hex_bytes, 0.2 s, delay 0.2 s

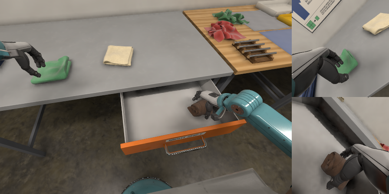R 271 531 317, -1 100 2, -30 -2 95, 95, tips 15 -8 124, 21 101 126, 4 102 125. L -401 319 357, -2 100 7, 19 7 -98, 36, tips 15 -22 124, 21 -72 125, 4 -72 126. Base. Head -12 54. Camera 1242, 0 81 58, 100 0 0

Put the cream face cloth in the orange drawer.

7FE8076ED80080080003F8008008008008008008008008008008008008008008009FF800800800800800800800800800800800800800800
